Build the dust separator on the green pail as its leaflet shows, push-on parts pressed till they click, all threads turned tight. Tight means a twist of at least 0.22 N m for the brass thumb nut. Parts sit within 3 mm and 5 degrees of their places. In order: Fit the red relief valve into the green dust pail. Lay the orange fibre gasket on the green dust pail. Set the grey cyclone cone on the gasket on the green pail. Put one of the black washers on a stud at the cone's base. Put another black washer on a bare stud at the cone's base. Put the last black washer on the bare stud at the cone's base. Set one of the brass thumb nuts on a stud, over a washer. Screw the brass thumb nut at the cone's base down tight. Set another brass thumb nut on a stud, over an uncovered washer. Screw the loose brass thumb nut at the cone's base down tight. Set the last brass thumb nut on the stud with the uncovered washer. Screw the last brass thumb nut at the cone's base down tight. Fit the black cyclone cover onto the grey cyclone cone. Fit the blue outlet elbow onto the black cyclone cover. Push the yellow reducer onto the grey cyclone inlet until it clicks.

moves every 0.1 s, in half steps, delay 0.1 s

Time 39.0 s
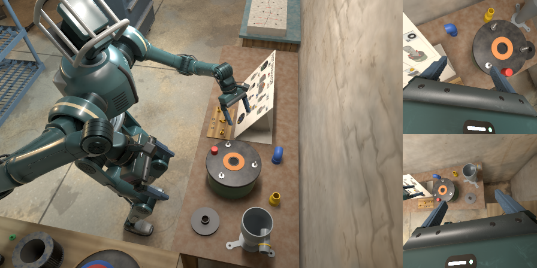C552 R479666342561579503493509401110e378650333 L541742458533586461424499435100e481727533

R503576461511500502500e508586471
R515576481509496504500e521578476
R527574499507492505500e537578477
R535570516505488503500e548572479
R542562531501484503500e555562487
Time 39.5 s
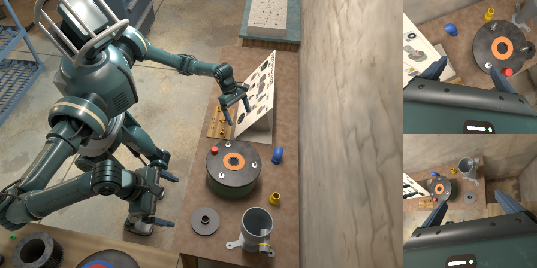C552 R483686336560579512496518402110e381673325 L541742458533586461424500435100e481727533

R546552543498480503500e562550491 Le501498498
R547544552495478504500e568538493
R549532555491478503500e570528497
R545526558489480502500e565520501
R539518553489482502500e557508502
